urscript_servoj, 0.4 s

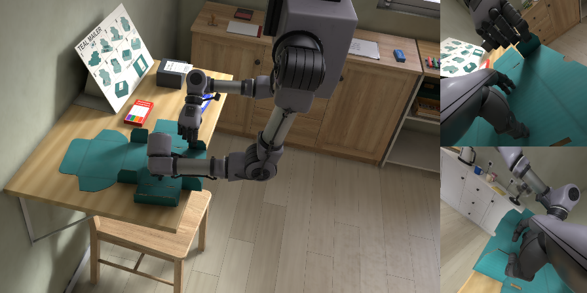R joints -12 4 99 -130 86 93, 295 -68 1043, -3 16 -99, 7 99 15, 12, tips 16 29 106, 23 69 110, 5 43 74, -11 40 66, -27 38 59. L joints 2 -6 81 -148 79 86, 392 26 997, 8 0 -100, -4 100 0, 80, tips 14 1 125, 25 -96 125, 5 -91 125, -11 -41 64, -27 -38 58. Torso joints 739. Base. Camera 232 1193 2133, -2 -76 -66, -99 -6 10
servoj([-0.2103, 0.0693, 1.7326, -2.2725, 1.5069, 1.6160]) # right
rq_move(223) # right
set_thumb([0.016, 0.029, 0.106]) # right
set_index([0.023, 0.069, 0.110]) # right
set_middle([0.005, 0.043, 0.074]) # right
set_ring([-0.011, 0.040, 0.066]) # right
set_little([-0.027, 0.038, 0.059]) # right
servoj([0.0296, -0.1006, 1.4223, -2.5841, 1.3842, 1.4944]) # left
rq_move(43) # left
set_thumb([0.014, 0.001, 0.125]) # left
set_index([0.025, -0.096, 0.125]) # left
set_middle([0.005, -0.091, 0.125]) # left
set_ring([-0.011, -0.041, 0.064]) # left
set_little([-0.027, -0.038, 0.058]) # left
set_torso([0.739])
set_base([0.000, 0.000, 0.0000])

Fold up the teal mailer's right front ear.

servoj([-0.2137, -0.0137, 1.6367, -2.3447, 1.4434, 1.5303]) # right
rq_move(207) # right
set_thumb([0.015, 0.023, 0.109]) # right
set_index([0.022, 0.070, 0.110]) # right
set_little([-0.027, 0.037, 0.059]) # right
servoj([0.0267, -0.0953, 1.4041, -2.5812, 1.3712, 1.4833]) # left
rq_move(48) # left
set_thumb([0.015, 0.000, 0.125]) # left
set_index([0.025, -0.093, 0.125]) # left
set_middle([0.005, -0.093, 0.125]) # left
